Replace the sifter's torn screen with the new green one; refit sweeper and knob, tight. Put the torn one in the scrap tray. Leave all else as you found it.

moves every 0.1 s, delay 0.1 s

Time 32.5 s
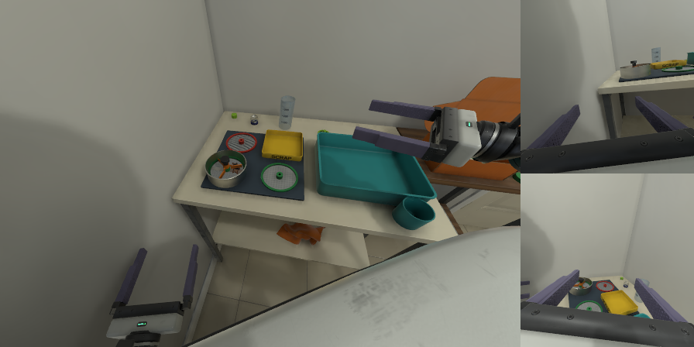C548 R558551340419511558558499581128e621579235 L438622292492509599600502508128e434590155

hold
R500497500 L500497500
R500490500e500491500 L500490500e501491500
R500482500e500482500 L500482500e500482500
R500478500e500478500 L500478500e500478500
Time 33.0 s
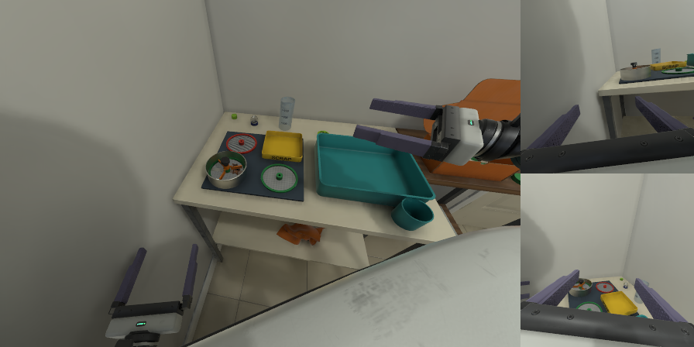C548 R558547340419511558558499581128e621576235 L438618292492509599600502508128e434587155

R500477500e501478501 L500477500e501479499
R500479500e500480500 L500479500e501480500
R500486500e498483498 L500486500e497482502
hold
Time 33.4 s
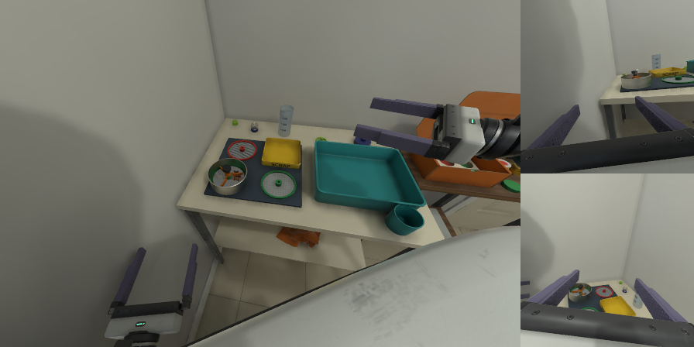C549 R561550342419511558558499581128e624577237 L441621293492509599600502508128e437589156

hold
R500500500
hold
hold
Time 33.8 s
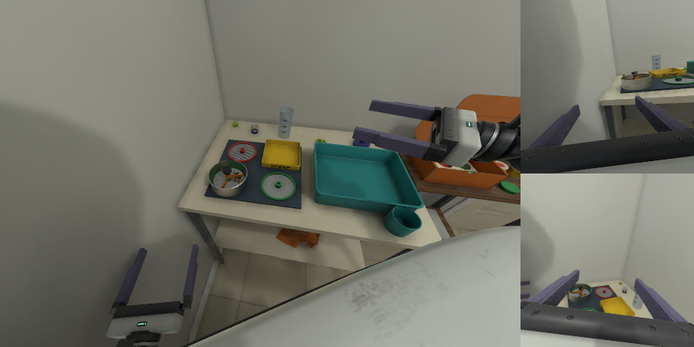C549 R562553335419511558559499581128e624580230 L441624288493509599600502507128e436592151

B500500498
B500500487
B500500471
R501500500 B500500460
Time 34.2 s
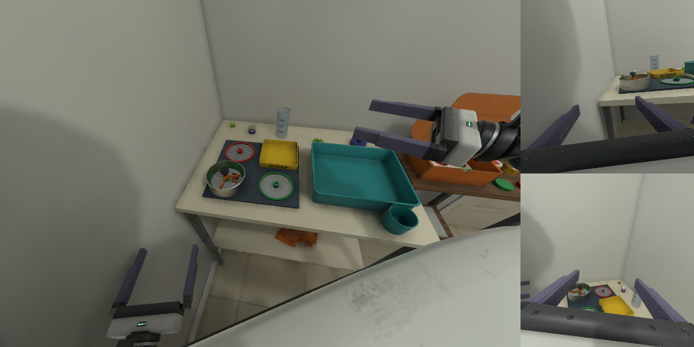C549 R567553333422511562562499578128e624580227 L445624291497509600600502503128e434592153

B500500460
B500500472
hold
R499500500
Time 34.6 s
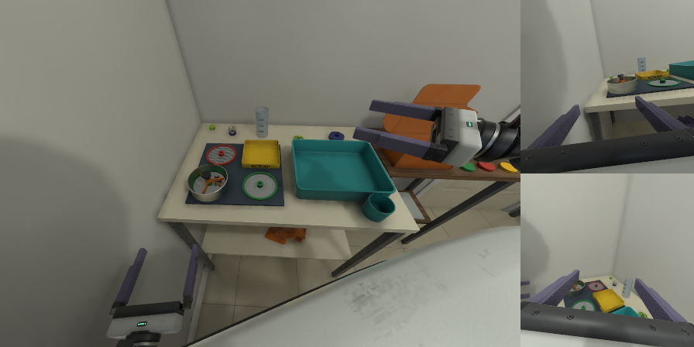C549 R559552340420511559559499581128e621579234 L438623292493509599600502507128e433591156

hold
hold
hold
hold
Le510500499
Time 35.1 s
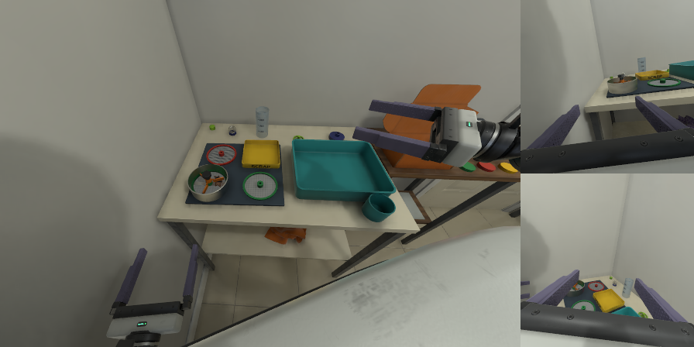C549 R559552340420511558559499581128e621579234 L438623292493509599600502507128e433591155

Le517501498
Le516501498
Le513501499
Le512500500
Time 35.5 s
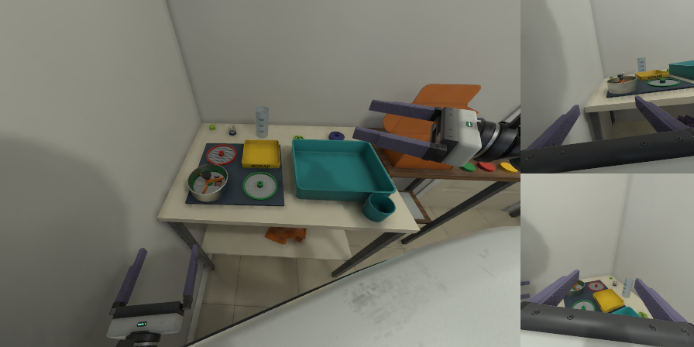C549 R559552340420511558559499581128e621579234 L438623292493509599600502507128e439591155

R500500500500500500460 L500500500500500500460e512500500
R499501501500500500460 L500499503499500502460e511501501
R496502501500500500460 L499498507497501504460e511504504
R493504502500499499500 L498495513495501507460e513507508
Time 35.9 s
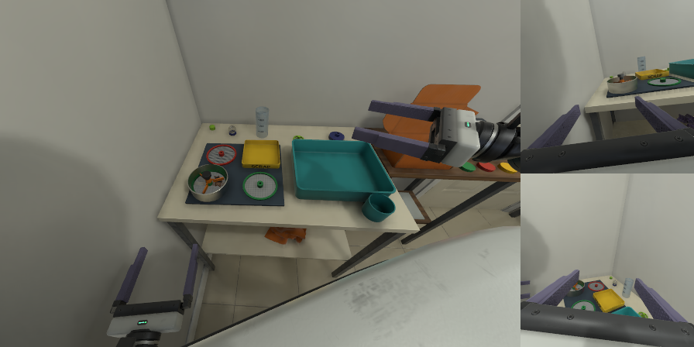C549 R558553340419511558558499581096e621580234 L438623294493512599600506506094e445592155

R490505504499499499460 L497493518492501511460
R489506505499499499460 L498492521491503514460
R488507505500498499463 L497493522490504515460
R487507504500498499500 L497493523490504515473
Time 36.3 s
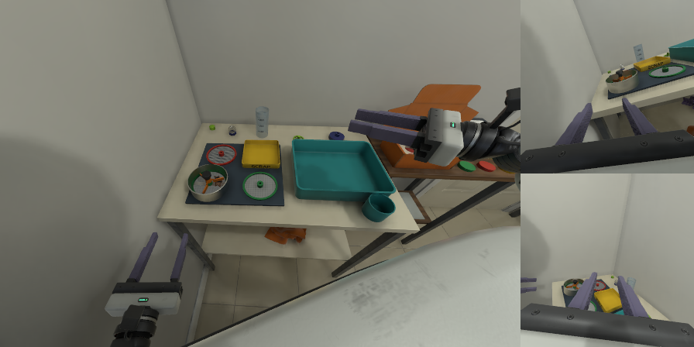C549 R552556342418513556556499583030e622578237 L437619304493524597596528500048e450598163

R487508504499499499500 L498492523490504515500
R487508505499499499500 L498492522490505515500
R487507505499499498500 L497493521490505515500
R487507505499499498500 L497493520490506514500
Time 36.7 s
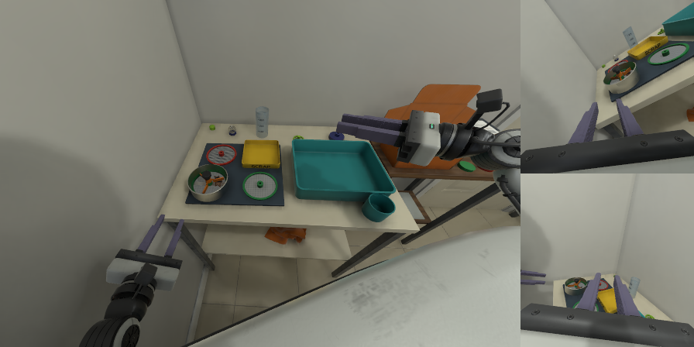C549 R546559344418516554555499584030e623577241 L435616314493537593586549487042e450605176

R487507504500498499500 L498493520490507514500
R488508504500498499500 L499493519490507514500
R488508505499499499500 L499494519491507514500
R487507505499499499500 L499494519491508514500e475506540
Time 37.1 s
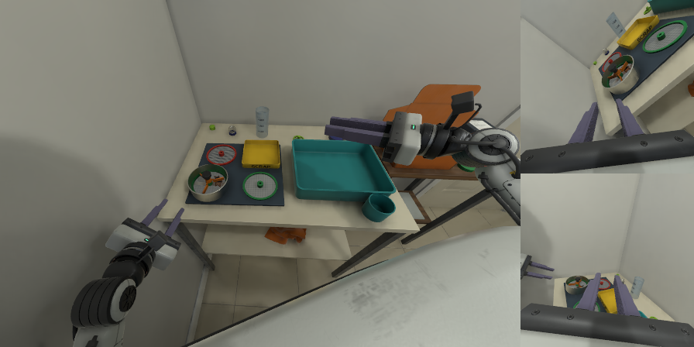C549 R541563346417517552553499585030e625575245 L435613322493548587571563470042e442611193

R487507504499499499500 L498494518490509513500
R487508504499499498500 L498494517490509513500
R487507504500498498500 L500494517491509513500
R487507505500498499500 L500494517491510513500
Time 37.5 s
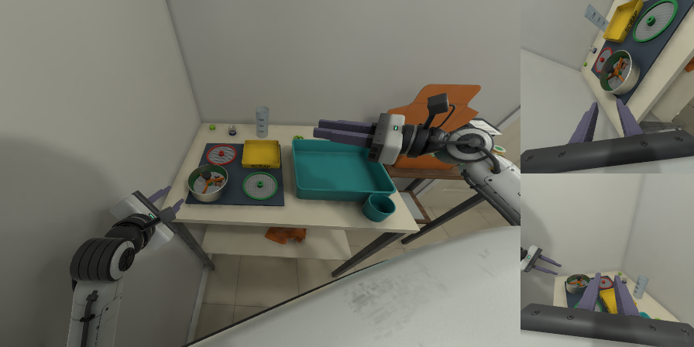C549 R535566348416520550551498586030e626572250 L435610330494559580552571452042e432611211

R487508505499499499500 L500494516491511512500
R487507504499499499500 L499494516492511512500
R487507504499498499500 L499495515492511512500
R487508504 L500495514492511512500
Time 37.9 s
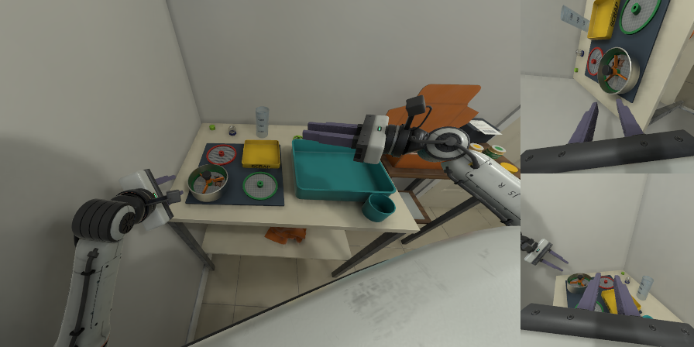C549 R529569351415522548549499587030e627569256 L434607337494568573528571436042e424607227

R487508504500499499500 L501494514492512511500e484484532
R487507504500499498500e503488515 L501494514492512511500e484482531
R487507505499498498500e502489516 L500495513492512511500
R487508504e500491515 L501496513492513510500
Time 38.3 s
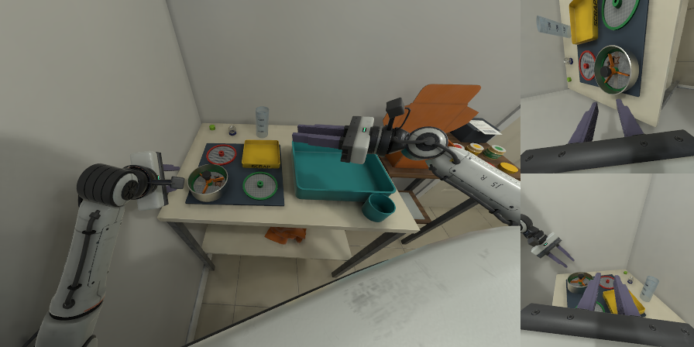C549 R524572352414524546547498588030e628566263 L434605343495575566506566425042e418599241

R487508504499499499500 L501496512492514509500
R487508504499499499500 L498493513493514510500
R501499499500500500500 L500505500499500499500
hold
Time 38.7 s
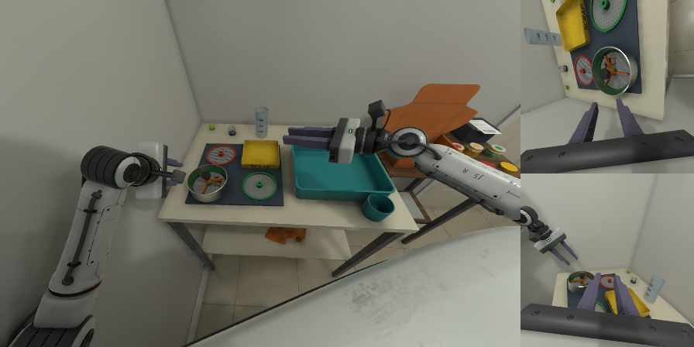C548 R518575353414524544545499589030e626565267 L433607344495578562498562422042e415598244

L499501500500500500500
L498500500
hold
Le503502499
Le514506499
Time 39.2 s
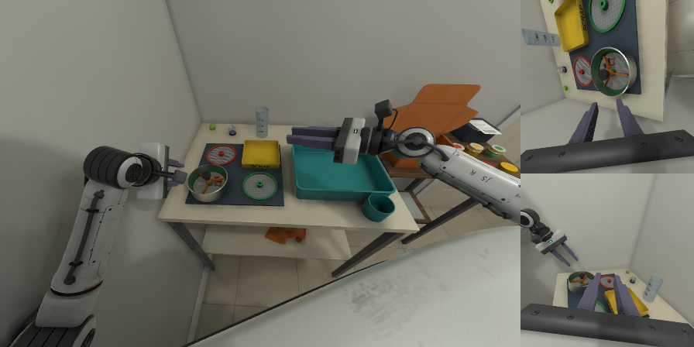C548 R519575353414524544545499589030e626565266 L433607344495578562498562422042e416598244

Le525510499
Le529510500
Le528508500
hold
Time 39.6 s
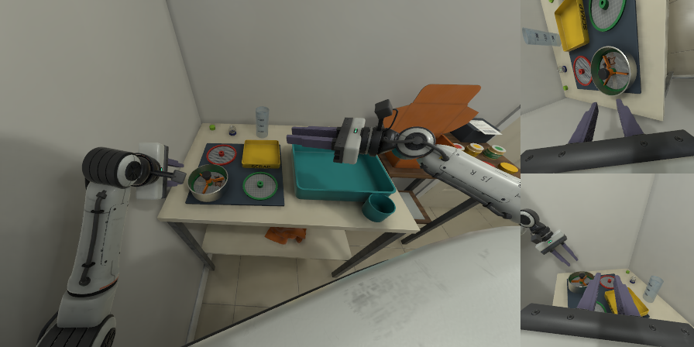C549 R522574353414524545546499589030e628564265 L436606344496578562497562422042e429601245

Le507501500
hold
hold
hold
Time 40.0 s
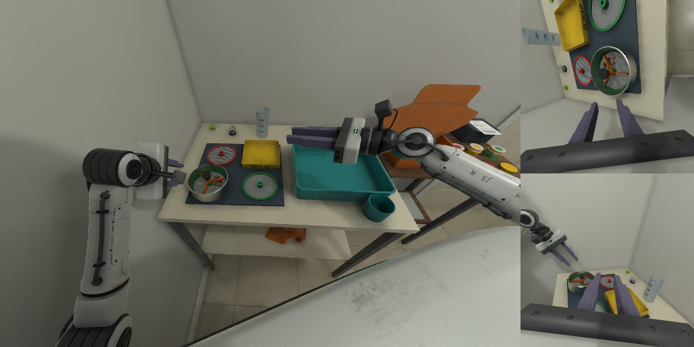C549 R522574353414524545546499589030e628564265 L436606344496578562497562422042e431601245

R499501502 L503500501499503502500
R498503504 L507500503497506504500
R496505506500499499500 L512500505496509506500
R494507508 L515500506495511508500
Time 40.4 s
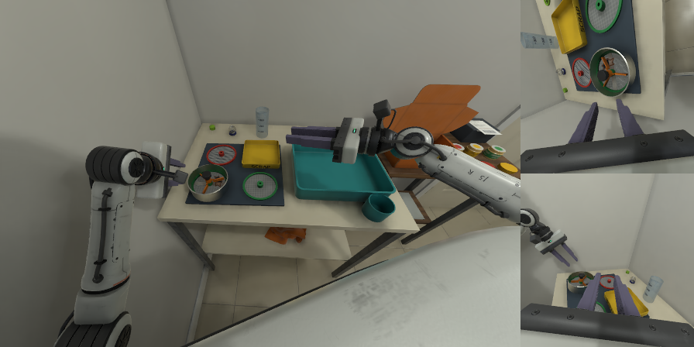C549 R521575354414525545546499589030e627564267 L438606346496580560487559420042e430599248

R493508508499499499500 L517500506494513509500
R493509508499498498500 L517499507494515509500
R492508508 L515500506494515509500
R491508508499499499500 L515500506494515509500
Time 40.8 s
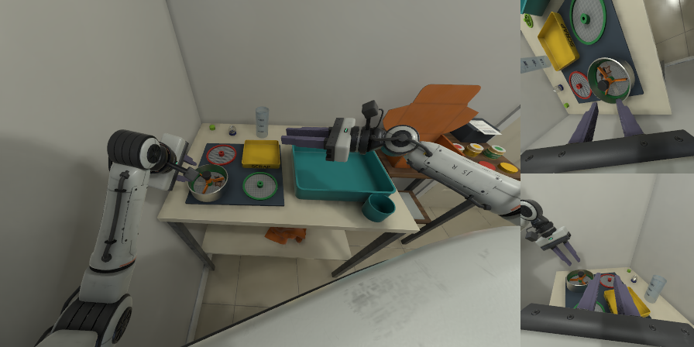C549 R518578358414527543544498590030e624566272 L445606348497584554465550420042e430594255

R491509508499499499500 L514499506494516509500
R491508507500498499500 L513499506494516508500
R490508506500498498500 L512500505494516508500
R490509507 L512499504494516507500
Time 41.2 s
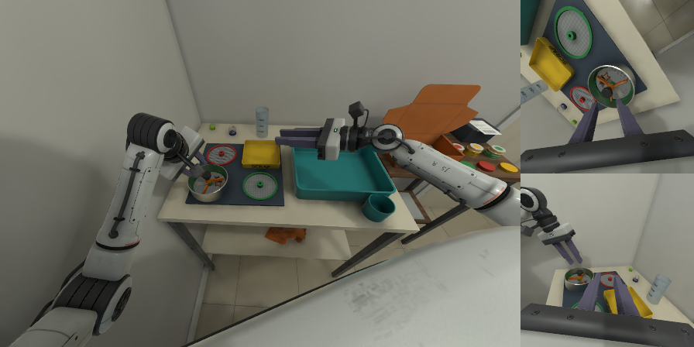C549 R514582361413528540542498591030e620570277 L451606351497588547441536428042e430587262

R489509506499499499500 L510499504494516507500
R489508506499498499500 L509499504494516507500
R488508506 L509499504494516506500
R487509505499499499500 L508499504494516506500
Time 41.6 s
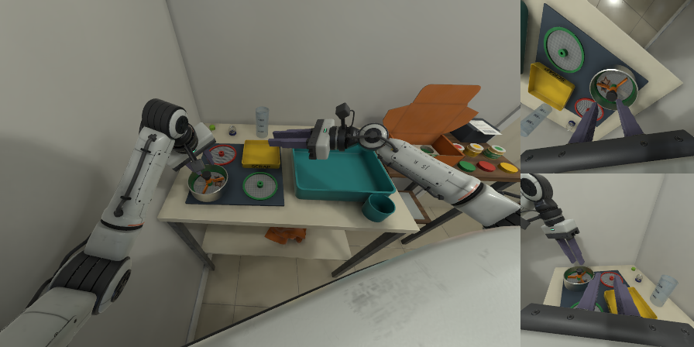C549 R509586364413530538539499592030e615574281 L456605352497592539421522443042e431581268

R487509504499499498500 L506499503494517506500
R486508504500499498500 L506499503495517505500
R486508504500498499500 L505499503495517505500
R486508504499498499500 L504499502495517505500
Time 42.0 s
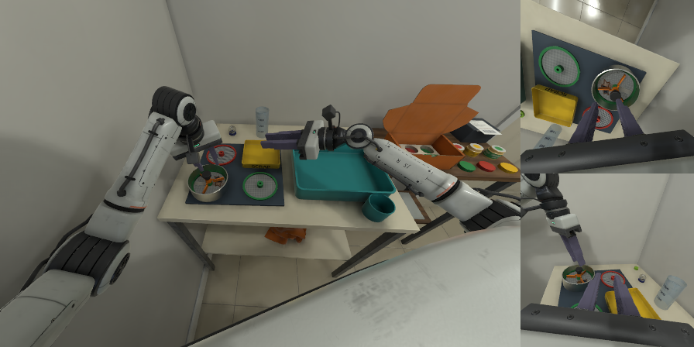C549 R502590366413533536538498593030e610577286 L458605354498595531407510464042e432574273

R485508503499499499500 L503499502495517504500
R484508503500499498500 L502499502494517504500
R484509503500499498500 L501499501494518504500
R483509502499499499500 L501499501495518503500
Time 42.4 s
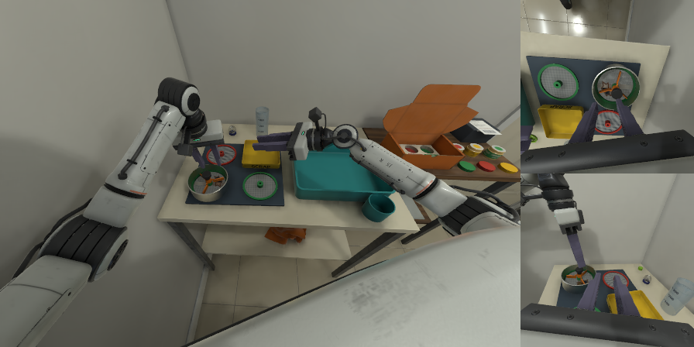C549 R495593367412535534535498594030e604580290 L460604355498597523401501490042e432567277

R482509501499498499500 L499499501495517503500
R482508501 L498499501495517503500
R482508502500499499500 L498499500495518503500
R481508501499499498500 L497499500496518502500
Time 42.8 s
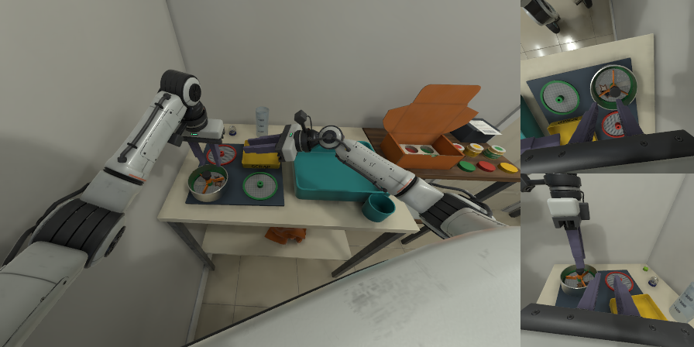C549 R488598368412536531533499594030e597582293 L459604355499599515402496517042e433562279

R480508500499498498500 L495498499496518502500
R480509500 L494499499495518501500
R480509500500499499500 L494499499495518501500
R479508499499499499500 L494499499495518501500
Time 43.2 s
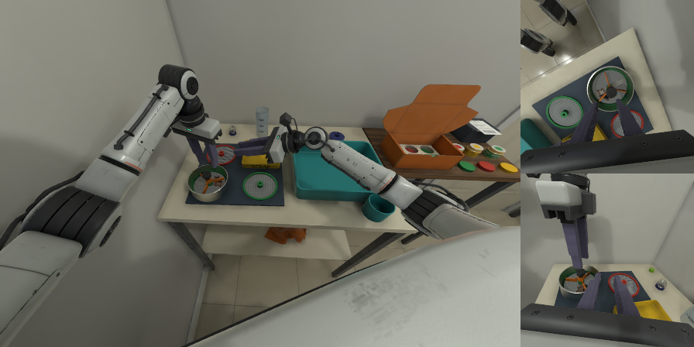C549 R477602368412539528530499595030e590584297 L457604355500600507412496548042e434556281

R479507499499499499500 L493498498496517501500
R481508499500498499500 L492498498496516500500
R485506499500499499500 L493500498497512500500
R489504499 L495500499498508500500
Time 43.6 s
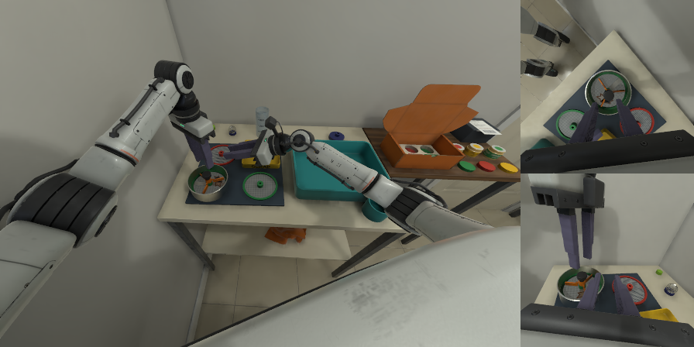C549 R470605368412540526528499596030e583585299 L454603354500600501425499566042e434552282

L497500500499504500500
R499500500
hold
hold
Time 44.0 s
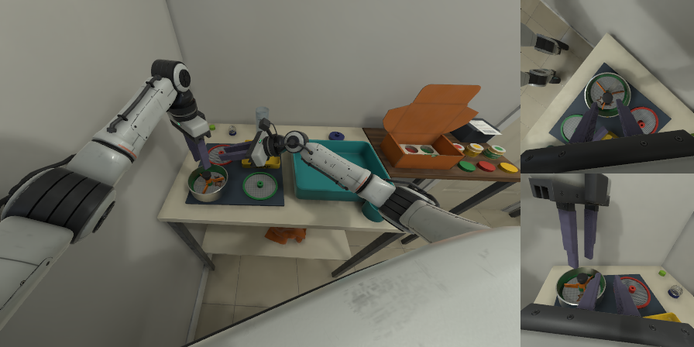C549 R468605368412540526529500596030e582585299 L453603354500600500428500570042e434551282

R495505502 L500500500500511500500
R488512504500499500500 L500500500500523500500
R480519506 L499500500500536500500
R475525507 L499500500500544500500
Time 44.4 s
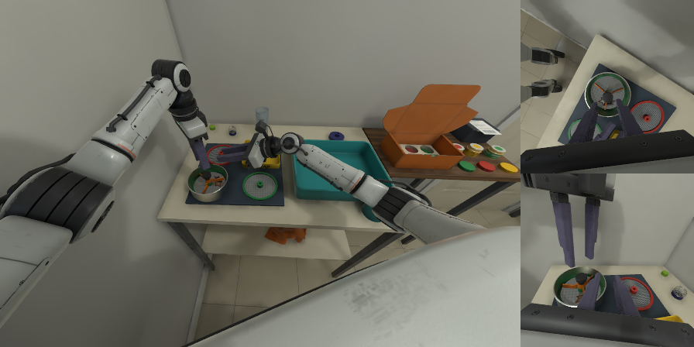C549 R461612370412540525528500596030e576587300 L453603354500600500463500593042e434551283

R479526505 L500500500500539500500
R486523504 L500500500500529500500
R491519503 L500503500500519500500
R494515502 L500508500501513500500
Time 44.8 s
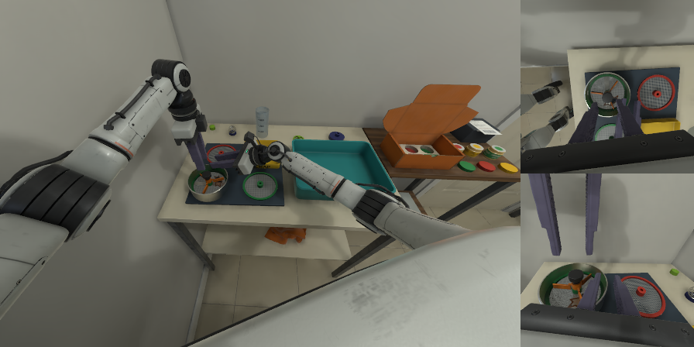C549 R455621371412540525528500596030e566589300 L453603354500600500501500600042e433550283

R497509501499500499500 L500513500500513500500
L500515500500515500500
L500515500500516500500
L499516500500517500500
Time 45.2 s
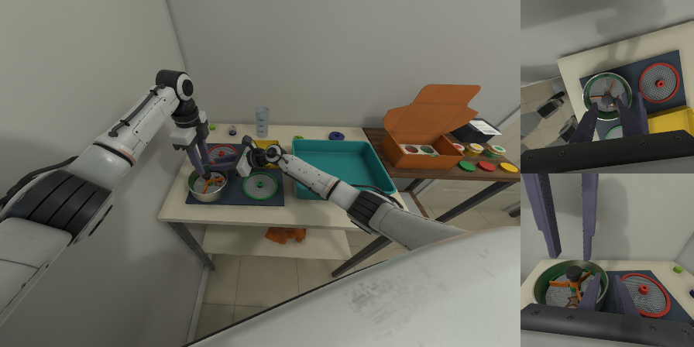C549 R454623372412541525528500596030e565589300 L452611354500600500526500596042e433553282

L500518500500516500500
L500519500500513500500
L500517500501508500500
L500513500
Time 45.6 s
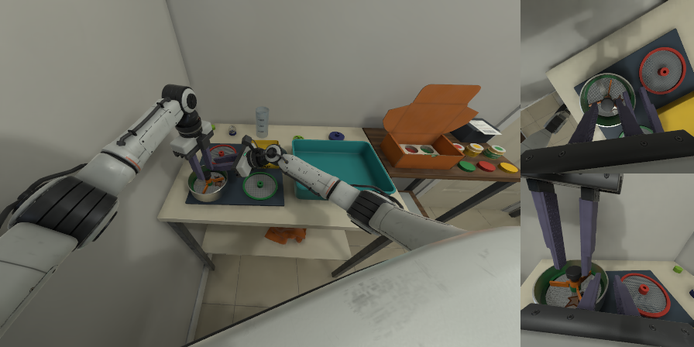C549 R454623372412541525528500596030e565589300 L452618354500600500542500591042e433556281

L500508500500499500500
R500500500500500500470 L500504500500498500460
L500502501500500500460
L500501500500501500460
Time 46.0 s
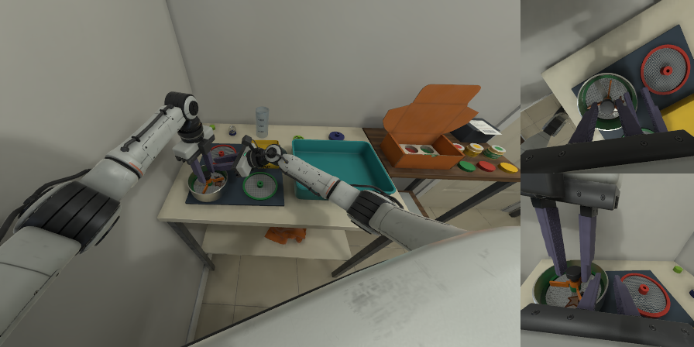C549 R454623372412541525528500596030e565589300 L452620354500600500541500591042e434557281

hold
L500500500
L499500500500500500469
hold
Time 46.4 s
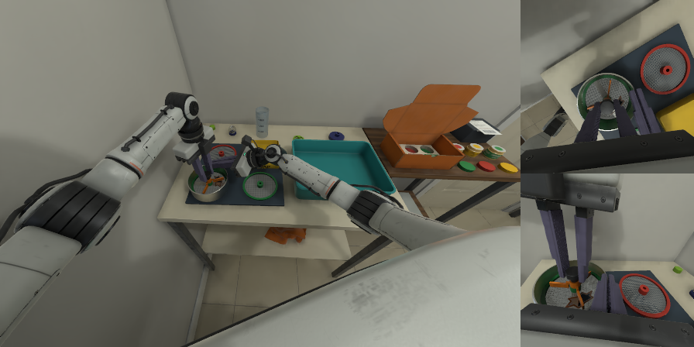C549 R454623372412541525528500596003e565589300 L453620354500600500541500591030e434557281

hold
hold
L499500500500489500500
L499500500500476500500
L499500500500462500500e500499502
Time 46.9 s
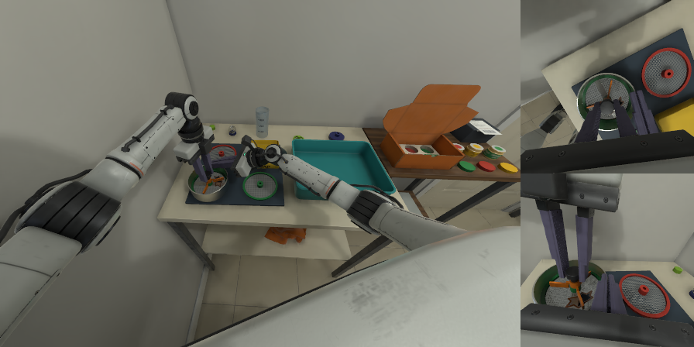C549 R454623372412541525527500596003e565589300 L453620354500600500519500598030e434557281

L499500500500451500500
L499500500500447500500
L499500500499447500500
L499500500499447500500
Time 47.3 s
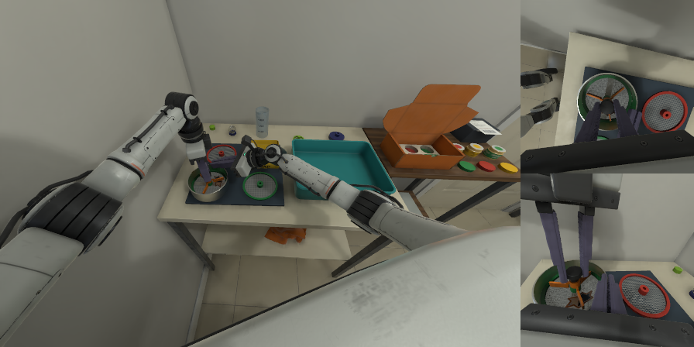C549 R454623372412541525528500596003e565589300 L453620354500600500443500582030e435557281

L499500499500447500500
L499500499500447500500
L499500499499447500500
L500500499499448500500
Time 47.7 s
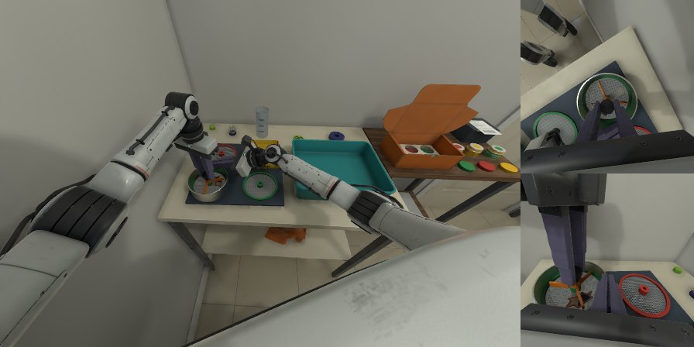C549 R454623372412541525528500596003e565589300 L452620354500600500403500525030e436559281

L500500499499448500500
L500500499499447500500
L500500499500447500500
L500500499500448500500e500501500
